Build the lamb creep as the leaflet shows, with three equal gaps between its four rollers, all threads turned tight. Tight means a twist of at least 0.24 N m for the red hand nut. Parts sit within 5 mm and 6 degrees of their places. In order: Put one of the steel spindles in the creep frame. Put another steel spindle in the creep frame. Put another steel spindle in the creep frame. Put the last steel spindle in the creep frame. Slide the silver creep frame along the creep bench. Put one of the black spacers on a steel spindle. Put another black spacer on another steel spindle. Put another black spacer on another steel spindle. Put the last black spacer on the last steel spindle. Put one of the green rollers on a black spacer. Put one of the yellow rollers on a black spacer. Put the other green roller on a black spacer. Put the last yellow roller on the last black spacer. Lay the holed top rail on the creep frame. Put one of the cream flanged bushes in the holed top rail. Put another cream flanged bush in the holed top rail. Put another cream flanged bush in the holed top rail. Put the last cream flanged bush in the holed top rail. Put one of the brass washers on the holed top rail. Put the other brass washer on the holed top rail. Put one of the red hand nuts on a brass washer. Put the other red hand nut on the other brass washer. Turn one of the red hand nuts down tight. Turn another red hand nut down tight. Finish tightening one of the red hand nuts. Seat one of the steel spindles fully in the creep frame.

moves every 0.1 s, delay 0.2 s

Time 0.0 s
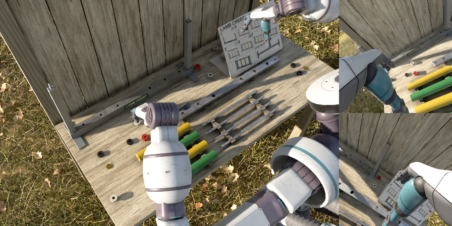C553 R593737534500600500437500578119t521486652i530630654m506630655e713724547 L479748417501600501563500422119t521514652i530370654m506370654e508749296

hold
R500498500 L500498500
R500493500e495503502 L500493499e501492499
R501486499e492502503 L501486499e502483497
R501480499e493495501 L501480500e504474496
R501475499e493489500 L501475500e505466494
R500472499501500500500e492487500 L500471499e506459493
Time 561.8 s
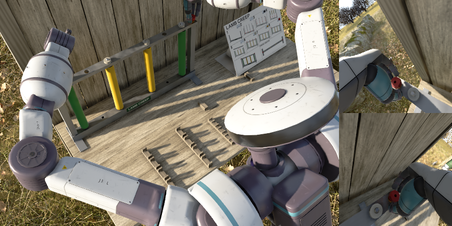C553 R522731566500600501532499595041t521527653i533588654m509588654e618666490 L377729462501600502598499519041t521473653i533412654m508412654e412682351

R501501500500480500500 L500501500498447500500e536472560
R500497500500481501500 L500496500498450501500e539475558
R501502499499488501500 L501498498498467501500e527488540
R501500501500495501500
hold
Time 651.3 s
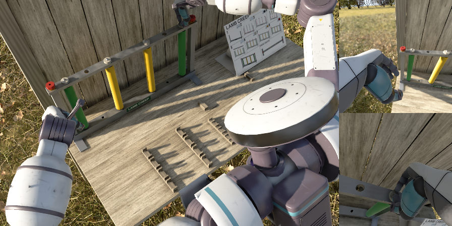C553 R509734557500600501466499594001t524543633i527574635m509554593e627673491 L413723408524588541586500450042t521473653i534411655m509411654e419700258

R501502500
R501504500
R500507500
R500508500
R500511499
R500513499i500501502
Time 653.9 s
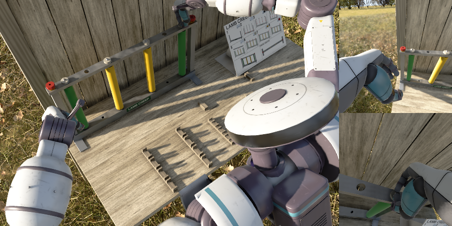C553 R509735557499600502465498594000t524546632i528572634m509556579e628674491 L413723408524588541586500450042t521473653i534411655m509411654e419700258

R500501501
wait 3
R500504501t501507496i501494497
R500513501499500499500t500501499i500499499
R500519501t500499500i500501500
R500519501
Rt500498502i500501502
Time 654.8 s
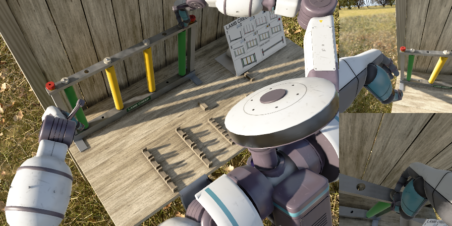C553 R509736557499600502465498594000t524546631i528573633m509556579e628675491 L413723407524588541586500450042t521473653i534411655m509411654e419700258

Ri500501502
Rt500494502i499505502
Rt500488503i498510503m500499506
Rt500486504i497512504m500498509
Rt500485505i497513505m500498509
Rt501486505i497513506m500500507
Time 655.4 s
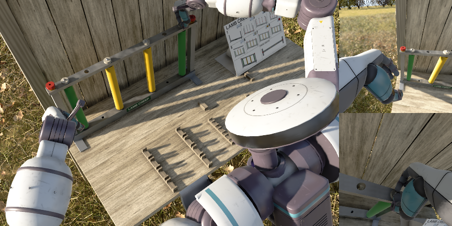C553 R509736557498600502465498594001t524543629i528574631m509555582e628675491 L413723407524588541586500450042t521473653i534411655m509411654e419700258

Rt501493504i499505504m500501506
Rt501500502i500499502m500501503
R501516503t501509499i501491499m500500498
R501514503t502517496i502485495
R501510502t502516496i502485495m500500496
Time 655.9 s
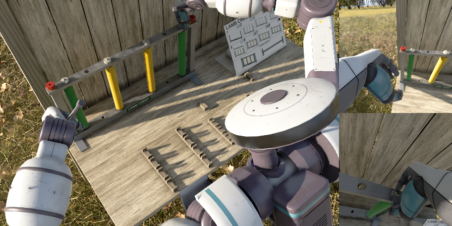C553 R509736557499600502465498594010t524537630i527579632m509554592e628675491 L413723407524588541586500450042t521473653i534411655m509411654e419700258

R501503501t501510498i501491498m500500496
R501497501t501506500i501493500m500500496
R502489500t500502500i500497500m500500496e500492498
R506480497499501501500t500498501i500501501m500500496e506489496
R514475488499501504500t500493502i499508502m500500496
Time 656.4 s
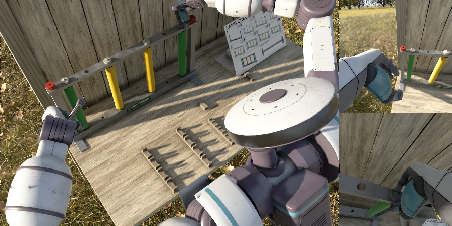C553 R509735557500600501465499594000t525544631i527571633m509554585e628674491 L412723408524588541586500450042t521473653i534411655m509411654e419700258

R530483473498503508500t500494503i499507503m500500508
R543493463496504511500t500493502i499507502m500500508e565510485
R550499459495504513500i499504501m500500508e572516480
R550501458495504513500m500501504e571521476
R548501457495504513500m500500503e570526472
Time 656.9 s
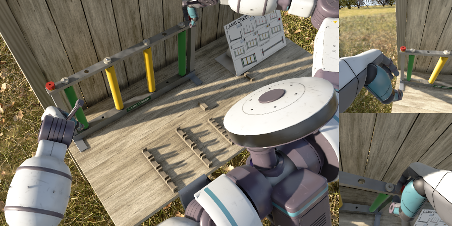C553 R525728544485599497471498596009t525537633i526580635m509554590e652676485 L413723408524588541586500450042t521473653i534411655m509411654e419700258

R547501457495504513500e566528468
R548500457495504512500
R546502459495504511500
R538501466496503510500
R529502474496502508500
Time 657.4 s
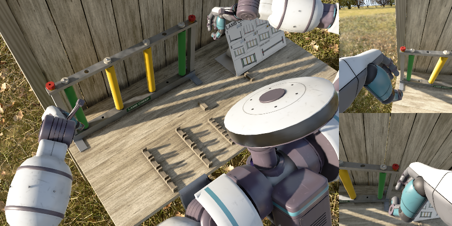C553 R549727522463593493478499598011t525536633i526581635m509554593e686691469 L413723408524588541586500450042t521473653i534411655m509411654e419700258

R519501482497501505500
R511501489498501503500
R505501495
hold
hold
